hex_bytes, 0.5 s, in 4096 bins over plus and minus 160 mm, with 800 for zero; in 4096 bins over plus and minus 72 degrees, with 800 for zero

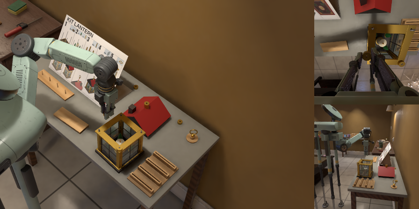R -104 1282 1059, -1 100 0, 74 0 -67, 22. Base. Camera 1504, 6 75 65, 100 -8 0

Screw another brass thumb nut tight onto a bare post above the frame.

961B878017F28083F7D6D800800800
